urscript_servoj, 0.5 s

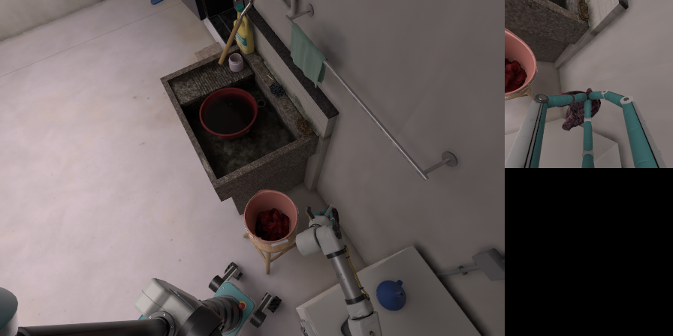R joints 67 56 -67 116 -136 72 -64, 629 -186 1018, 69 4 -72, 41 -85 35, 2, tips 0 -11 196, 8 1 200, -4 -1 199. Torso joints 416. Base. Camera 209 -230 2230, 29 32 -90, 60 -80 -9
servoj([1.1697, 0.9805, -1.1702, 2.0219, -2.3775, 1.2589, -1.1092])
rq_move(251)
set_thumb([0.000, -0.011, 0.196])
set_index([0.008, 0.001, 0.200])
set_middle([-0.004, -0.001, 0.199])
set_torso([0.416])
set_base([0.000, 0.000, 0.0000])

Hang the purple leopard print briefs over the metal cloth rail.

servoj([1.1762, 0.9619, -1.1723, 2.0258, -2.3871, 1.2838, -1.0995])
rq_move(156)
set_thumb([0.000, 0.021, 0.181])
set_index([-0.043, -0.025, 0.166])
set_middle([0.045, -0.025, 0.165])
set_base([0.001, 0.035, -0.0080])
